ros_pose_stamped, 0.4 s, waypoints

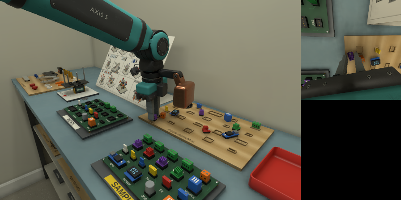R 689 -98 32, 7 0 -100, 100 1 7, 21. Camera 216 -405 313, 77 52 -38, 56 -83 0
pose: {position: {x: 0.6887, y: -0.0980, z: 0.0321}, orientation: {x: 0.703, y: 0.710, z: 0.023, w: 0.024}}
gripper: {position: 0.0213}

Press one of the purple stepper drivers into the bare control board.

pose: {position: {x: 0.6882, y: -0.0985, z: 0.0350}, orientation: {x: 0.703, y: 0.710, z: 0.023, w: 0.024}}
gripper: {position: 0.0003}
